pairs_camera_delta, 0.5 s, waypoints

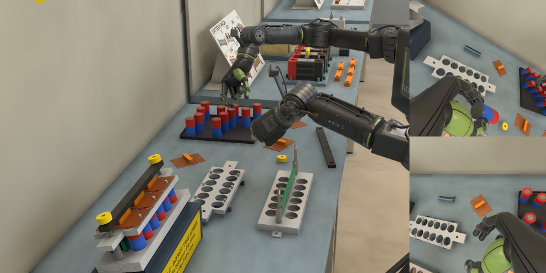R 105 -116 1801, 21 87 -45, -80 42 42, 44, tips 15 17 125, 24 76 125, 6 76 125, -10 40 66, -21 39 60. L 172 -25 1533, 23 10 97, 85 -51 -14, 24, tips 15 -27 124, 23 -66 125, 6 -66 125, -10 -43 56, -22 -42 51. Base. Camera 822, -4 -91 -40

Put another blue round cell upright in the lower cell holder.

R: position x=-38 y=+2 z=+89 rotation rx=+26.0 ry=-14.5 rz=+5.9 grip=+1 thumb thumb_x=+0 thumb_y=+0 thumb_z=+0 index index_x=+0 index_y=+0 index_z=+0 middle middle_x=+0 middle_y=+0 middle_z=+0 ring ring_x=+0 ring_y=+0 ring_z=+0 little little_x=+0 little_y=+0 little_z=+0 | L: position x=+4 y=+31 z=-23 rotation rx=-21.1 ry=+9.6 rz=+20.5 grip=-15 thumb thumb_x=+3 thumb_y=-26 thumb_z=-9 index index_x=-2 index_y=+14 index_z=-5 middle middle_x=+0 middle_y=+13 middle_z=-5 ring ring_x=+0 ring_y=+0 ring_z=+0 little little_x=+1 little_y=+1 little_z=+0 | base forward=+0 left=+0 turn_left=+0.0
